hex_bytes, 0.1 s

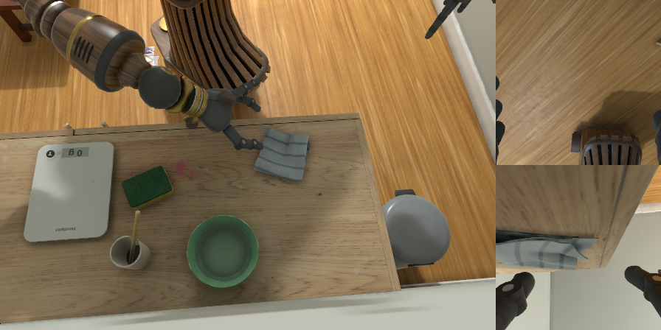R 29 659 363, 78 63 2, -4 2 100, 79, tips 0 -48 146, 23 101 131, 0 48 147, -23 102 129. L 581 723 759, 0 100 0, -65 0 -76, 126, tips 0 76 145, 23 -74 147, 0 -74 147, -23 -74 147. Camera 713, 2 93 38, 100 -2 0

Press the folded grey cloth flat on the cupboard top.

7EA7BC81380F85D80A31C800800800800800800800800800800800800800800800800800800000800800800800800800800800800800800800
